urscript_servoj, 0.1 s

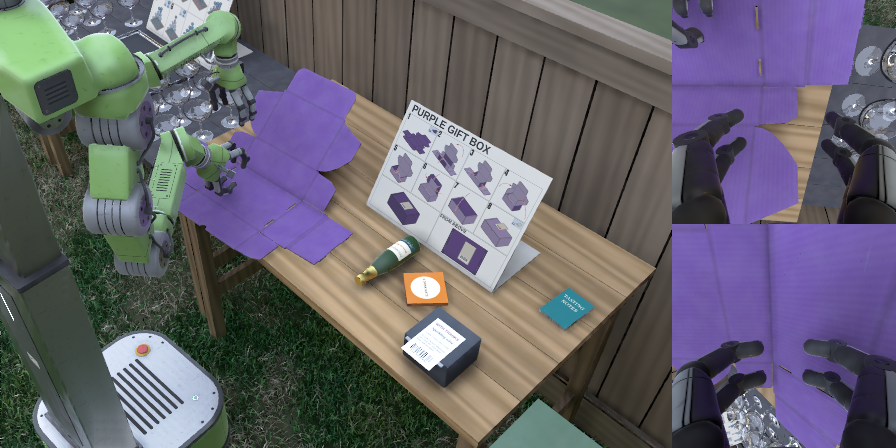R joints -37 -29 33 102 1 -84 -122, 472 -25 843, 66 4 -75, -75 -4 -66, 38, tips 18 -27 130, 18 27 130, -18 27 130, -18 -28 130. L joints -11 11 72 19 46 -128 -34, 590 105 921, -1 -1 -100, 0 100 -1, 91, tips 18 54 147, 18 -53 147, -18 -54 147, -18 54 146. Torso joints 711. Base. Camera -417 -1196 2033, 54 49 -69, 67 -74 0
servoj([-0.6396, -0.5028, 0.5676, 1.7856, 0.0205, -1.4597, -2.1260]) # right
rq_move(177) # right
set_thumb([0.018, -0.027, 0.130]) # right
set_index([0.018, 0.027, 0.130]) # right
set_middle([-0.018, 0.027, 0.130]) # right
set_ring([-0.018, -0.028, 0.130]) # right
servoj([-0.1861, 0.1893, 1.2640, 0.3340, 0.7980, -2.2318, -0.5892]) # left
rq_move(71) # left
set_thumb([0.018, 0.054, 0.147]) # left
set_index([0.018, -0.053, 0.147]) # left
set_middle([-0.018, -0.054, 0.147]) # left
set_ring([-0.018, 0.054, 0.146]) # left
set_torso([0.711])
set_base([0.000, 0.000, 0.0000])

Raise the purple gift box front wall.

servoj([-0.6424, -0.5059, 0.5675, 1.7883, 0.0171, -1.4592, -2.1236]) # right
set_thumb([0.018, -0.026, 0.130]) # right
set_middle([-0.018, 0.028, 0.130]) # right
servoj([-0.1883, 0.1829, 1.2702, 0.3364, 0.7951, -2.2341, -0.5867]) # left
rq_move(70) # left
set_index([0.018, -0.054, 0.147]) # left
set_ring([-0.018, 0.054, 0.147]) # left
set_base([-0.047, -0.011, -0.0286])
